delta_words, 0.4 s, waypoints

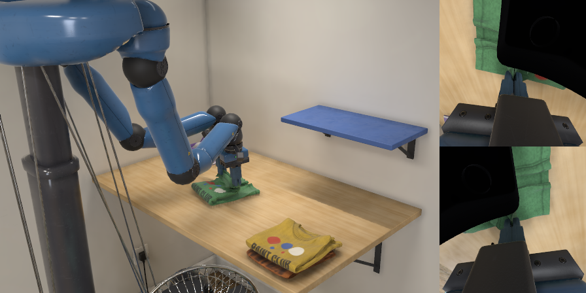R 33 750 1675, 6 100 3, 91 -7 42, 3. L -19 751 1786, 6 100 2, -91 7 -42, 6. Base. Camera 815, -1 34 94, 100 4 0

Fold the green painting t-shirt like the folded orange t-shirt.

R right 12 down 20 away 6 tipleft 1 close 3 L right 12 down 21 away 6 tipleft 1 open 1 B500500500
